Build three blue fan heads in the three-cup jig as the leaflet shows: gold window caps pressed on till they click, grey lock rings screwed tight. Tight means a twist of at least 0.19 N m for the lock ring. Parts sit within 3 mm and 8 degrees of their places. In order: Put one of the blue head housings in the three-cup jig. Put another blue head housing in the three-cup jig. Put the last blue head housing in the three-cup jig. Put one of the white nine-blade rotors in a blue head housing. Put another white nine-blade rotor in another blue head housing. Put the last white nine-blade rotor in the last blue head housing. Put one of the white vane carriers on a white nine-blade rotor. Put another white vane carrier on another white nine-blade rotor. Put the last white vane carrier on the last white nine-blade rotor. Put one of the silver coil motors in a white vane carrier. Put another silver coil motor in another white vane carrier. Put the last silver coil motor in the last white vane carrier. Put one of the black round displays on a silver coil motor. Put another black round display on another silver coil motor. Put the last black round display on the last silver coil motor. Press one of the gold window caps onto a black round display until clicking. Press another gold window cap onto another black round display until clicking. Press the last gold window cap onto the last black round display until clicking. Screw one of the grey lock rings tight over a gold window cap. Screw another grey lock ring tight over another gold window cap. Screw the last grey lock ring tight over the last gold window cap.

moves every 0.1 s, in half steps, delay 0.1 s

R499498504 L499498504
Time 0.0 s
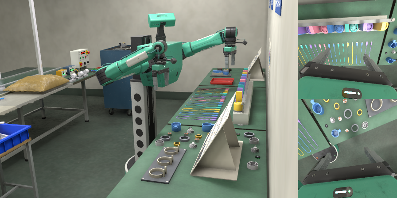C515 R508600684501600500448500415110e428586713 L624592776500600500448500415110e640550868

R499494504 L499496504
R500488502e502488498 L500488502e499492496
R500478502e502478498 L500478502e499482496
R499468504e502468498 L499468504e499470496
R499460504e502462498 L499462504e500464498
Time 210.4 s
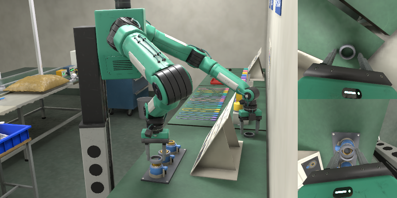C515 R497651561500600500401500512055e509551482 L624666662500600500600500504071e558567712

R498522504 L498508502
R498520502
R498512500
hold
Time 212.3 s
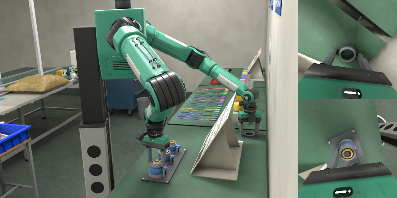C515 R497655561500600500423500564055e503556481 L624667663500600500600500505071e558567711

R498500504500618502500
R498500504500618502500e472510496
R496500504500620500500
R498500504500620500500
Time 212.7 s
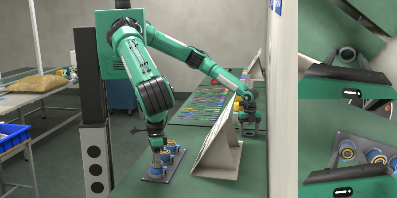C515 R497655561500600500508500600055e493559479 L623667663500600500600500504071e558567711

R498500502500620502500
R498500502500618502500
R498500502500618500500e476508499
R498500502500618500500
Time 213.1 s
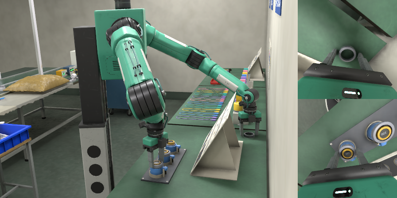C515 R497655561500600500574500567055e488561478 L624667663500600500600500504071e558567711

R498500502500618502500
R496500502500618502500
R496500502500618502500
R496500502500618502500
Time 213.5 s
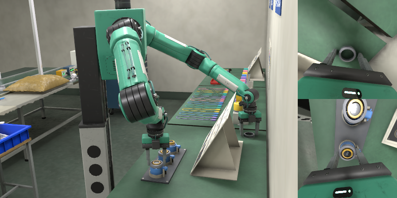C515 R497655561500600500599500488055e482563478 L624667663500600500600500504071e558567711

R496500502500618502500e480508503
R496500504498620502500
R496500504500618502500
R496500502500618502500
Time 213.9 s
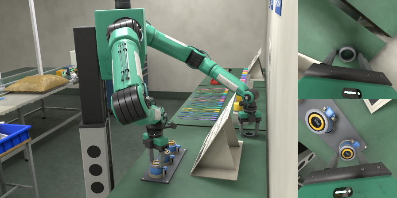C515 R497655561500600499547499412055e475565479 L624667663500600500600500504071e558567711

R496500502500618502500
R496500504500618502500e478510505
R496500504500618502500
R496500504500618502500
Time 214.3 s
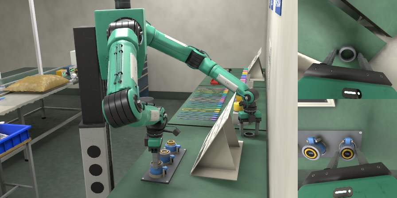C515 R497655561500600499475500403055e471567479 L624667663500600500600500504071e558567711

R496500504500618502500
R496500504500620500500e468512506
R496500504500618500500
R498500504500616502500
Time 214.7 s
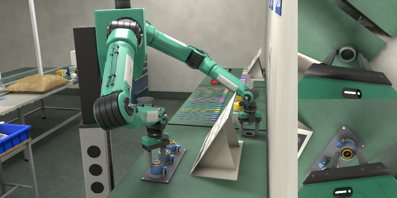C515 R497655561500600499406500466055e462570481 L623667663500600500600500504071e558567711

R498500504500600502500e443524521
R498500504500578500500e426530530
R496500502500546500500
R496500500500520500490
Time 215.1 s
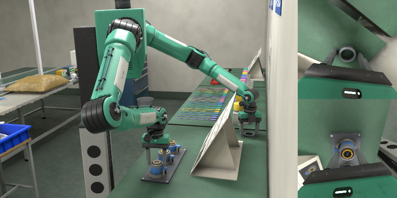C515 R497655561500600500403500524056e453573485 L624667663500600500600500504071e558567711

R496500500500506500490
R498500500500502500490
hold
hold
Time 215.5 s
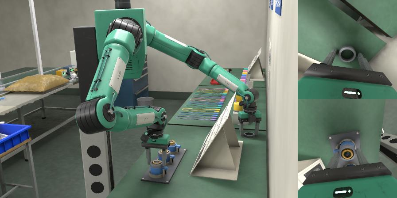C515 R497655561500600500405500531055e450574486 L624667663500600500600500504071e558567711

hold
R496500502500518500500e473514518
R496500500498530500500e453522527
R496500500498524500500
hold
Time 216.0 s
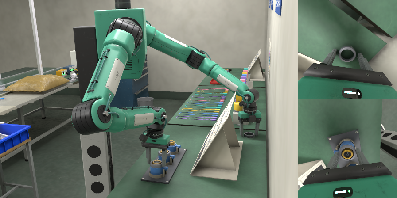C515 R497655561500600500409500542055e444576488 L624667663500600500600500504071e558567711

hold
hold
R498500502500504500511 L498498500500500498460
L498498500500500498460
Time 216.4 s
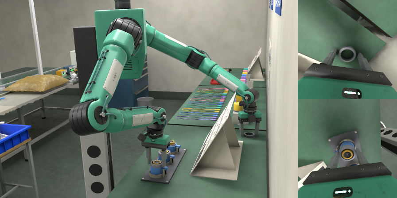C515 R497655561500600500410500544055e444576489 L624667663500600500600500504071e558567711

L498498502500500500460
L498498502500500500490
R498496502500500500500 L496496502500500500490
R498482502e488502507 L492480502500498500490
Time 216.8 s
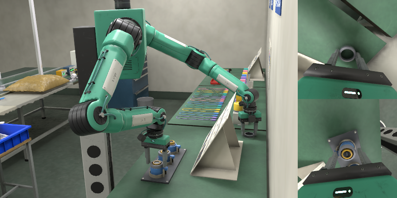C515 R497656561500600500411500545066e444576489 L624667663500600500600500505055e558567712

R500468500500494500500e476502509 L484462507498494500500
R502472498500474500500e473504512 L459450518498480500500
R504484496502454498500e478502509 L430446530498466500500
R506492494502438498500e507490490 L408452533498456500500e478468601
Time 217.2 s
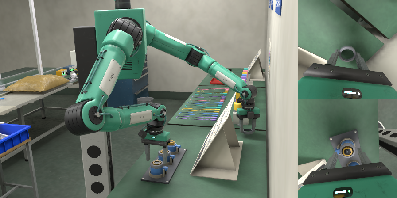C515 R497651561500600500408500538066e440576490 L620661664501600500599499511055e557564720

R508494492502430500500 L400460534498450502500
R509492487502428500500 L397464530498444502500
R509492485504426500500 L395468522500440502500
R511492483504426500500 L390470510500436502500
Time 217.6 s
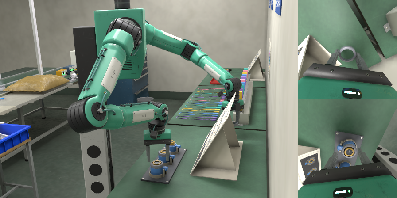C515 R499650559500600502400500491066e445572486 L601652671502600499590499544055e551558740

R515490477504426500500 L390472500500434504500
R524488465502430500500 L391476486500432504500
R535486450500442500500 L394480472502432504500
R549484435498484500500 L401486453502432502500
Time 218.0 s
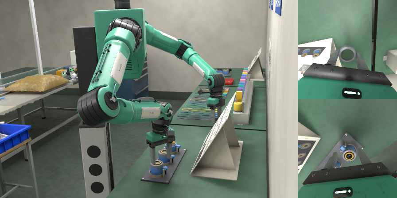C515 R503648554498600503419500442066e455563479 L578647670501600499560500580055e543559751

R554484427498526498500 L410492437502432502500
R548488433496550498500 L414498427500434502500e500550458
R537492446496554498500 L418500424500434500500e499554450
R524494465496546498500 L420500422500434500500e495560442
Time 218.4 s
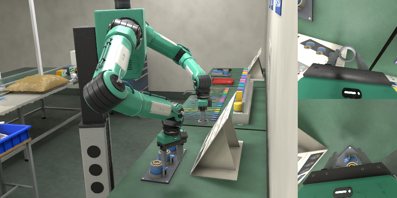C515 R513645540499600501415500448066e461552473 L559645658500600500515500599055e541568746

R515494479498532498500 L420500422500434500500e490566436
R507496490498516500500 L420500422500434500500
R500498496500506500500 L422500422500434500500
L424500422500436502500
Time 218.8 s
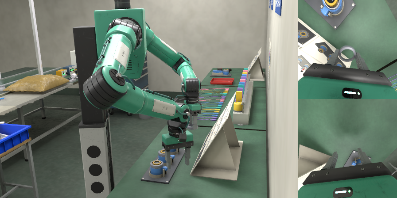C515 R517644534500600500404500470066e461549472 L543645641500600500468500595055e539582734

R498498502 L422502422500436500500
L422504422500436500500
L424504424500436500500
L432506432500442500500
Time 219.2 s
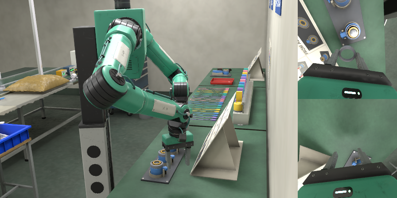C515 R518644534500600500404500471066e461549472 L525646622500600500425499566055e528600713

L439510439500448500500e450544435
L453512454500462500500
L468510472498474500500
L483506487
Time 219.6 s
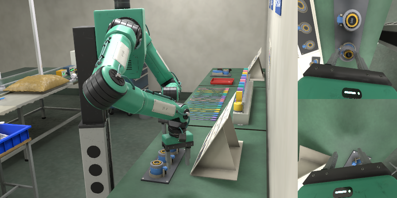C515 R517644534500600500404500471066e461549472 L514649611500600501407499538055e519607702

L494502498500496500500
hold
hold
hold
